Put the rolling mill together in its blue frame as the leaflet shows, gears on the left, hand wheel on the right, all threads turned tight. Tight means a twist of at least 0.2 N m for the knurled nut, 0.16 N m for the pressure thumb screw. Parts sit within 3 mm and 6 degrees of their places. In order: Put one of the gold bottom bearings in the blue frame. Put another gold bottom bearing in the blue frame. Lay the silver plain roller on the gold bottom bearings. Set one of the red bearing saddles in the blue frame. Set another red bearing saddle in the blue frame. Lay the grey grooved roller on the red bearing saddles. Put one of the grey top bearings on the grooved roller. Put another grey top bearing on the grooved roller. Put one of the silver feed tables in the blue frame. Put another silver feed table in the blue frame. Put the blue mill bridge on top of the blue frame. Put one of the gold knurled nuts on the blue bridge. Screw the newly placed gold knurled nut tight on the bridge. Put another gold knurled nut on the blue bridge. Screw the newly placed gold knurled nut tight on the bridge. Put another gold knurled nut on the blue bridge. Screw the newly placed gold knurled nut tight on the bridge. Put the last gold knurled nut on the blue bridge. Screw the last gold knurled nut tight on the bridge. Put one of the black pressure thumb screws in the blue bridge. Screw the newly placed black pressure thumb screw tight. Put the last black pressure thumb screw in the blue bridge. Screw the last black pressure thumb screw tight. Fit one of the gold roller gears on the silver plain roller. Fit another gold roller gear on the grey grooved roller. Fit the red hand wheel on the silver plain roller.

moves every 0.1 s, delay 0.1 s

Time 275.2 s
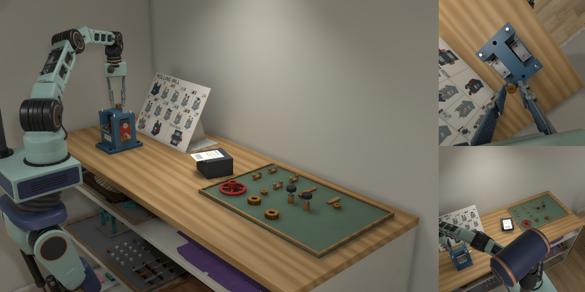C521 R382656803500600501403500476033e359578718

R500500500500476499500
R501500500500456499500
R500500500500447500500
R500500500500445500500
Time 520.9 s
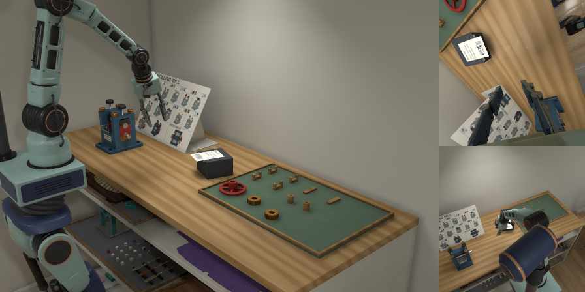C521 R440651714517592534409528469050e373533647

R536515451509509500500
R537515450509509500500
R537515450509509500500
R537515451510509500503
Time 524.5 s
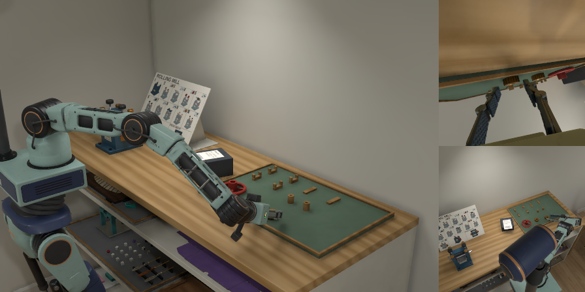C521 R535692611542544579412500547061e441617594

R506507512
R504503505500500500500
hold
hold
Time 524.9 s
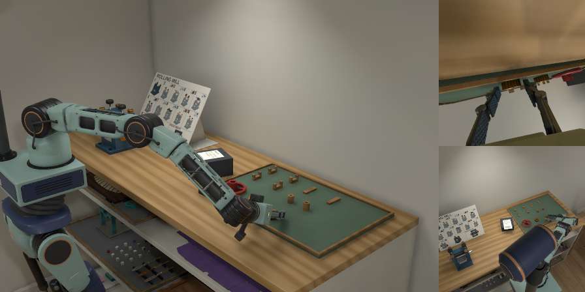C521 R538695615543543579412500547061e442619597

R500500500500500500470
R500500500
hold
hold
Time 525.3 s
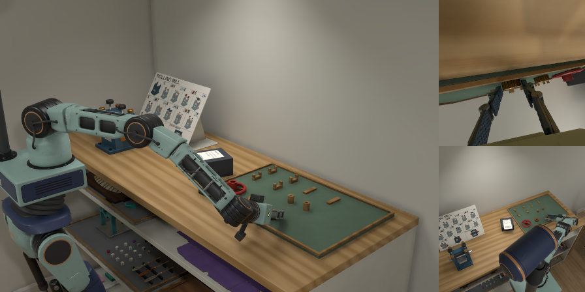C521 R538695615543543579412500547041e442620597

hold
hold
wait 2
R497496502
R493491503
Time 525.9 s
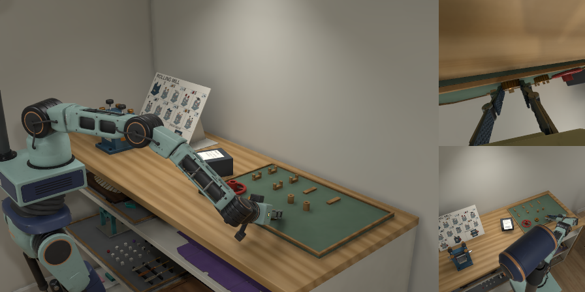C521 R537695615543544579412500547041e442618597

R485482504e500467505
R476477503500499500500e497458507
R474477503
R477480503
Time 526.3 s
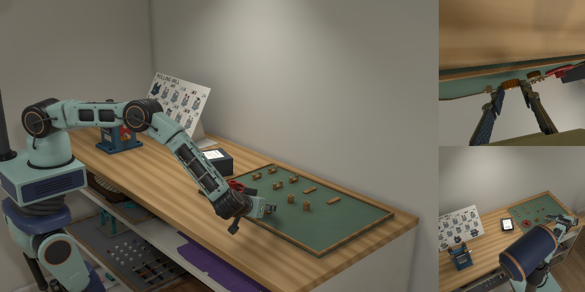C521 R530688617544543579412501548041e441601599

R484486502
R490492501
R496496500
hold
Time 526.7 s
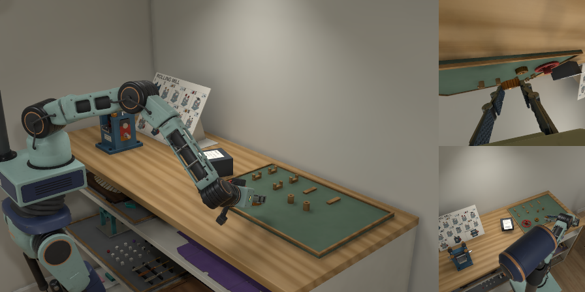C521 R524682617543544579412501547041e439595600

hold
hold
B500501500
B500505500
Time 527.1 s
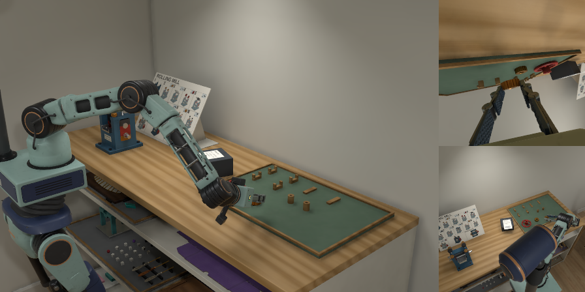C521 R524682617543544579412501547041e439595600

B500510500
B499516500
B499521500
B499525500
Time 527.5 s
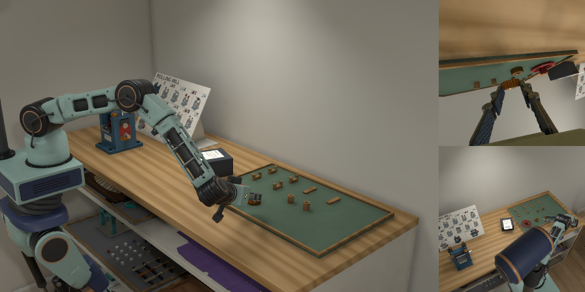C521 R520682621542544579412500547041e436595603

B500529500
B500532500
B499534500
B499535500
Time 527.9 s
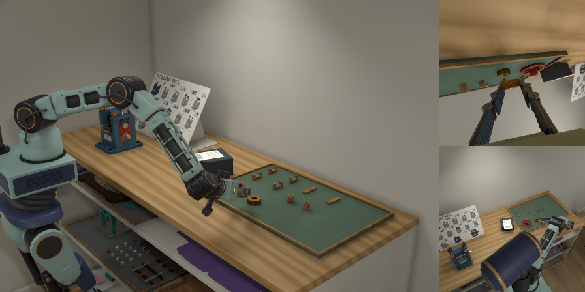C521 R510682633543544579412501547041e426595615

B499536501
B499536501
B499534500
B499532500
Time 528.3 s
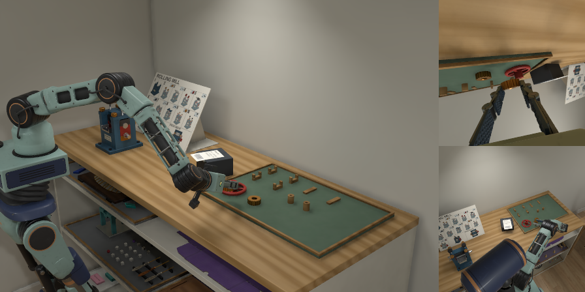C521 R500682645542544579412501547041e416595627

B499529500
B499526500
B499523500
B500518500
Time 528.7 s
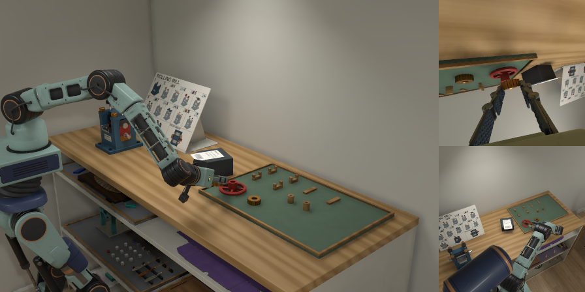C521 R492682654542544579412501547041e408595636

B500512500
B500507500
hold
hold
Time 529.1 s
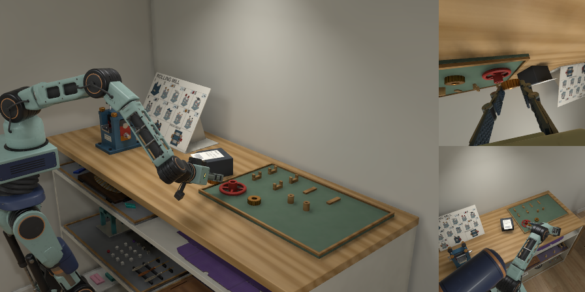C521 R490682657543544579412501547041e406595639

hold
hold
hold
R495496505498500499500
R488492511496499499500
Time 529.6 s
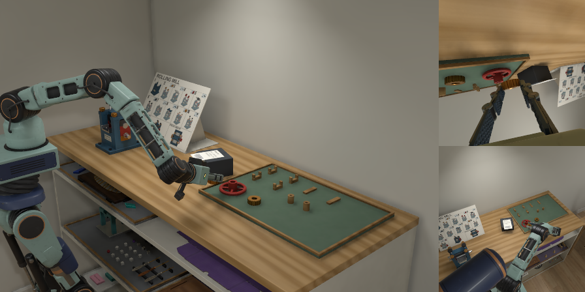C521 R490682657543544579412501547041e405593639

R478486521493498498500
R470481530489497497500
R464477536487495497500
R461476539487494498500
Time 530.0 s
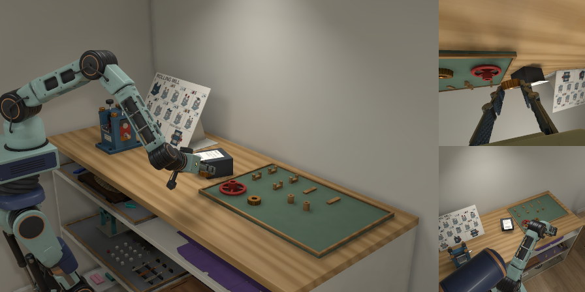C521 R479676667543552574411511545041e398572650

R459476540487494498500
R459476540486493498500
R460477539486493498500
R460478539486493498500
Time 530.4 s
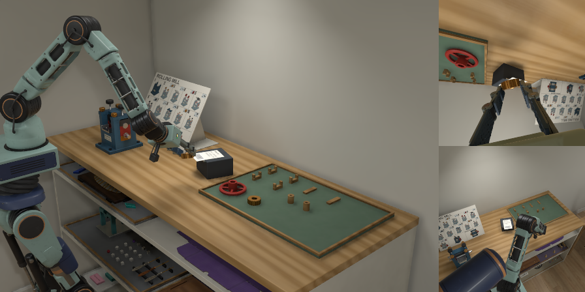C521 R461666685540565565409523534041e381550665

R459479540486493498500
R460480540486494498500
R460481541486494498500
R459481542486493498500
